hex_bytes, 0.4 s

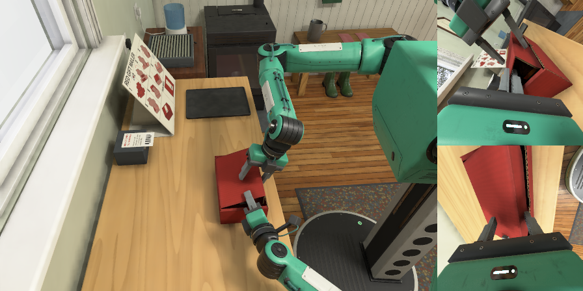R 100 722 585, -37 93 -2, 93 37 7, 63. L 83 731 519, -22 9 97, 34 94 -1, 5. Base. Camera 836, -1 70 71, 100 1 0

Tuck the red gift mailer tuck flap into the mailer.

85995D77372E7FC7C36FB8058007D57F480C7FFD11800800800
